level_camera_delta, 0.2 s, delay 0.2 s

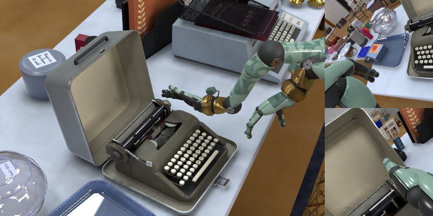R 15 1080 1263, -92 22 -33, -30 16 94, 25, tips 47 87 62, 22 120 82, 3 129 85. L 265 940 1021, 0 100 0, 94 0 34, 81, tips 13 10 103, 18 -89 104, 3 -89 105. Camera 1250, 0 65 76, 100 0 0

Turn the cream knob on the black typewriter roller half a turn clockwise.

R501520499498501502499t500500500i500501499 L500500500500500500500
